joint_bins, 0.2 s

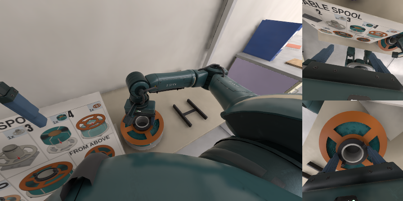R joints 73 39 -79 125 -101 98 118, 341 -115 88, -1 -1 -100, 56 83 -1, 83. L joints 120 49 -81 124 -55 104 -99, 300 170 314, 0 0 -100, 0 -100 0, 110. Torso joints 406. Base. Camera 101 -37 484, 62 -32 -72, -46 -89 0

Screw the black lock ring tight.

128 128 129 129 128 128 132 170 128 128 128 128 128 128 128 255 128 128 128 128
